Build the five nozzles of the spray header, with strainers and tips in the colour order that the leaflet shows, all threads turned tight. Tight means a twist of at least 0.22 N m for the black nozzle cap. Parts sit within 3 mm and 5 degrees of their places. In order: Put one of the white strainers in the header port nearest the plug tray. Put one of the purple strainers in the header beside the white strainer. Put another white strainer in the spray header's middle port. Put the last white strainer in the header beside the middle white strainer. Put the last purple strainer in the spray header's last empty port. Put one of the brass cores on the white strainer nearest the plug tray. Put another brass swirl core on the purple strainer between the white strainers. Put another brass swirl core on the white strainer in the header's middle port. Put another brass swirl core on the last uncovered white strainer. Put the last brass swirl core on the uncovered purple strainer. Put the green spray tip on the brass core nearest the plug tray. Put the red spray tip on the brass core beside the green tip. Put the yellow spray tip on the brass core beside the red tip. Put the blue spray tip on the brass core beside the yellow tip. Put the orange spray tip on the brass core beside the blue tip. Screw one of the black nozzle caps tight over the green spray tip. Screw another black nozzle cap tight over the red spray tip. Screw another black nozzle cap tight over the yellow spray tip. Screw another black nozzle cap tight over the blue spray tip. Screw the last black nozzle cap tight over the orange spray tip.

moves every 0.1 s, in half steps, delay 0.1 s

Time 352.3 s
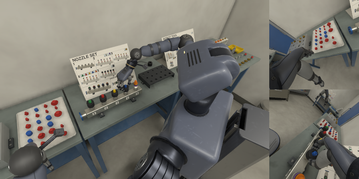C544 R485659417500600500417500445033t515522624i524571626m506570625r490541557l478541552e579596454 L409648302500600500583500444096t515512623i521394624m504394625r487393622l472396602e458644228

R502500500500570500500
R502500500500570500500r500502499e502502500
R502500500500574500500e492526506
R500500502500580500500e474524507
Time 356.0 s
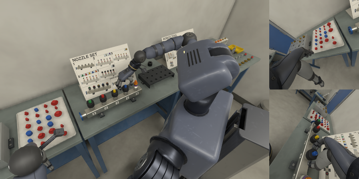C544 R485659418501600500414501450048t515515625i523579626m506578626r490540566l478539560e579597454 L409648302500600500583500444096t515512623i521394624m504394625r487393622l472396602e458644228

R500500498500420500500
R500502500500408500500
R500502500500396500500e422518496
R500500500498390500500
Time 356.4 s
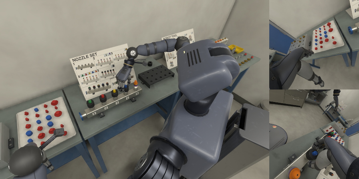C544 R486659418501600500463501407048t515515625i523579626m506578626r490540566l478539560e568602454 L409648302500600500583500444096t515512623i521394624m504394625r487393622l472396602e458644228

R498498498500390500500e399504481
R498500498500390500500
R500500500502392500500
R500502500502406500500e423496470
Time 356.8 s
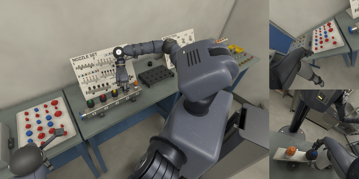C544 R485659417500600499541500409048t515515625i523579626m506578626r490540566l478539560e548604450 L409648302500600500583500444096t515512623i521394624m504394625r487393622l472396602e458644228

R500502502502428498500
R500500502502460498500
R502500500502486500500
hold
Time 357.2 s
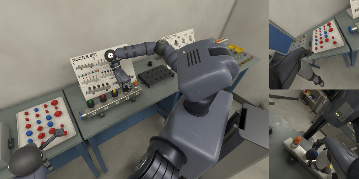C544 R485659417500600500569500428048t515515625i523579626m506578626r490540566l478539560e541604446 L409648302500600500583500444096t515512623i521394624m504394625r487393622l472396602e458644228

hold
Rt500504500i500496500m500495500
R500500500500502500500t500505500i500495500m500494500
Rt500505500i500494500
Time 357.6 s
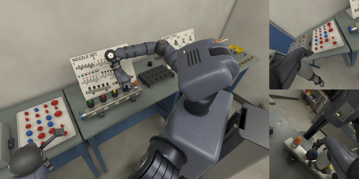C544 R485659417500600500569500428042t515518625i523576626m506574626r490540566l478539560e541603446 L409648302500600500583500444096t515512623i521394624m504394625r487393622l472396602e458644228

R500500500500502500500t500505500i500494500m500494500
Rt500504500i500494500m500494500
R500500500500502500500t500499500i500494500m500499500
R500500500500504500500t500505499i500497499m500497498
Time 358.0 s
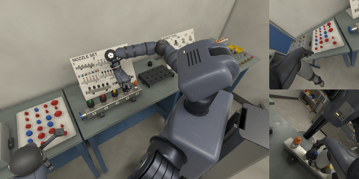C544 R485659417500600500568500427036t515520625i523571626m506571626r490540566l478539560e541604447 L409648302500600500583500444096t515512623i521394624m504394625r487393622l472396602e458644228

R500500502500508500500t501514497i500494498m500494497r500500498l501500498
R500500502500526500500t502522495i499492498m500490497r500500497
R500500500500548500500t502518496i499492498m500491497l501500497
R500500500500576500500i499491498m499490497r500500497l501500497e557496522
